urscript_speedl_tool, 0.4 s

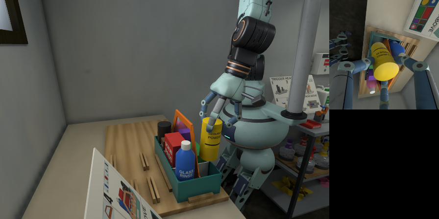R 139 219 484, -31 95 0, -95 -31 -2, 51, tips 0 -32 146, 29 17 146, -29 17 146. Base. Camera 455, 0 33 94, 100 0 0

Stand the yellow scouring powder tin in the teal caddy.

speedl(in_tool([0.015, -0.012, 0.045, 0.00, 0.00, 0.00]), a=5)
rq_move(190)
set_thumb([0.000, 0.000, 0.000])
set_index([0.000, 0.000, 0.000])
set_middle([0.000, 0.000, 0.000])
set_base([0.000, 0.000, 0.000])
